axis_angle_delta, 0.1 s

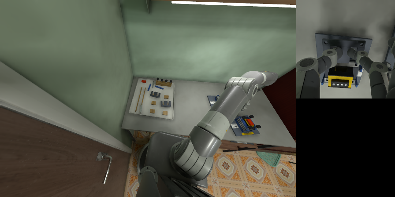R 638 -470 76, 0 0 -100, -96 -26 0, 8, tips 0 -18 176, 30 95 176, 0 13 178, -30 97 176. Base. Camera 8 172 835, 52 13 -85, 24 -97 0

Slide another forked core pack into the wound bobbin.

position: -0.1 0.6 -0.1; rotation: 0.04 -0.83 0.56 0.2; gripper: 0.0; thumb: 0.0 1.1 -0.4; index: 0.0 0.0 0.0; middle: 0.0 -1.6 -0.7; ring: 0.0 0.0 0.0
base: 0.0 0.0 0.0
